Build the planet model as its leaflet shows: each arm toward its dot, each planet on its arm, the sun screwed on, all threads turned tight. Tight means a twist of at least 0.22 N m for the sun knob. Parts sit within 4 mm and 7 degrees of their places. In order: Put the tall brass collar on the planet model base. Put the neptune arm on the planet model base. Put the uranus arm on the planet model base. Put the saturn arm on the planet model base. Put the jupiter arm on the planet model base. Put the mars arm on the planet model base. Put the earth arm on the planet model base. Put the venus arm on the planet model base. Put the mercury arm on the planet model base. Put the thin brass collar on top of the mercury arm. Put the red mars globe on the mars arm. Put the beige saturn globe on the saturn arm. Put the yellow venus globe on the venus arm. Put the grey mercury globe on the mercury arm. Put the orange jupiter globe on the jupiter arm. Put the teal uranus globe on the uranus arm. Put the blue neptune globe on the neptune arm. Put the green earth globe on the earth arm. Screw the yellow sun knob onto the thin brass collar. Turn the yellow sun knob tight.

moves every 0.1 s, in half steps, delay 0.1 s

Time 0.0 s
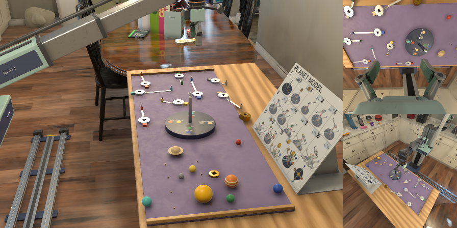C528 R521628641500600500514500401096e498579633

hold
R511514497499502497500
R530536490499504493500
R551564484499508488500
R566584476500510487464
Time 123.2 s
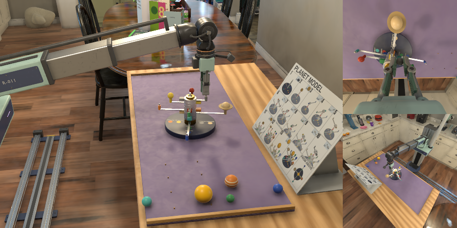C528 R528661601500600500514500401016e503608597

hold
hold
hold
R500510500503500499500
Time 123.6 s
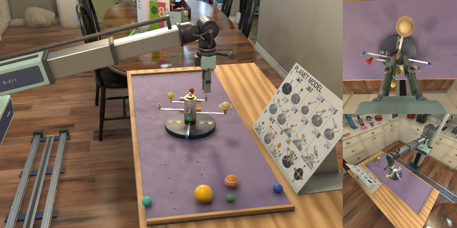C528 R529661605500600500514500401016e504609601

R501518498504500497500
R501524498
R501522498
R501518498
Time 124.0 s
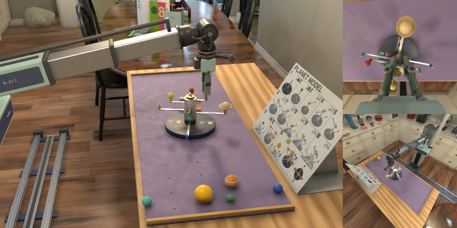C528 R529664605501600502514502401016e504611600

R500514500
R500510500
hold
hold
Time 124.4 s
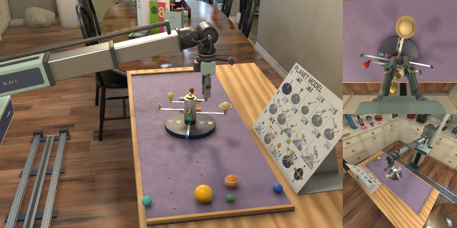C528 R529666605501600502514502401016e504613600

hold
R500500500500500500516
hold
hold
hold
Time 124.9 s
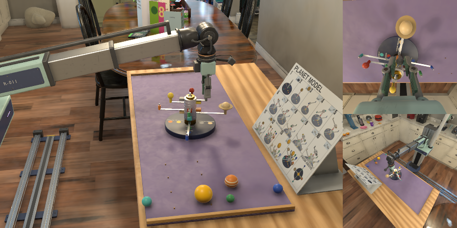C528 R529666605501600502514502401031e504613600

hold
hold
R501468498
R502442492
R505436460
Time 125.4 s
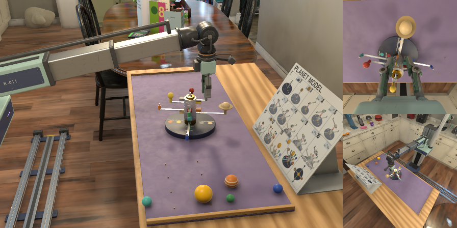C528 R529664605501600502514502401033e504613600

R510456424
R516492391
R518518377499500502500
R518536372
